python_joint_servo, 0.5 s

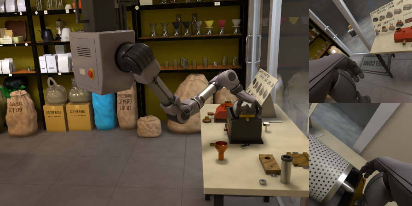R joints 32 -1 82 -25 -86 41, 619 -335 154, 1 1 -100, 71 -71 0, 89, tips 15 -6 124, 25 98 125, 5 98 125, -11 40 64, -27 37 58. L joints 28 48 124 49 -104 25, 496 410 345, -1 -1 -100, -100 0 1, 40, tips 15 -19 124, 23 -74 125, 5 -75 126, -13 -75 122, -34 -75 109. Torso joints 478. Base. Camera -672 -1222 662, 59 76 -27, 78 -62 -5
right.servo_j([0.564, -0.012, 1.432, -0.441, -1.506, 0.712])
right.gripper.move(0.089)
right.move_thumb(0.015, -0.006, 0.124)
right.move_index(0.025, 0.098, 0.125)
right.move_middle(0.005, 0.098, 0.125)
right.move_ring(-0.011, 0.040, 0.064)
right.move_little(-0.027, 0.037, 0.058)
left.servo_j([0.488, 0.835, 2.159, 0.864, -1.811, 0.442])
left.gripper.move(0.040)
left.move_thumb(0.015, -0.019, 0.124)
left.move_index(0.023, -0.074, 0.125)
left.move_middle(0.005, -0.075, 0.126)
left.move_ring(-0.013, -0.075, 0.122)
left.move_little(-0.034, -0.075, 0.109)
torso.move(0.478)
base.move(0.000, 0.000, 0.000)

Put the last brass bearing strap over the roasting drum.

right.servo_j([0.572, -0.012, 1.442, -0.441, -1.521, 0.705])
right.gripper.move(0.088)
right.move_thumb(0.015, -0.005, 0.124)
right.move_ring(-0.011, 0.040, 0.066)
right.move_little(-0.027, 0.037, 0.059)
left.servo_j([0.488, 0.834, 2.158, 0.863, -1.811, 0.441])
left.move_index(0.023, -0.075, 0.125)
left.move_ring(-0.014, -0.075, 0.122)
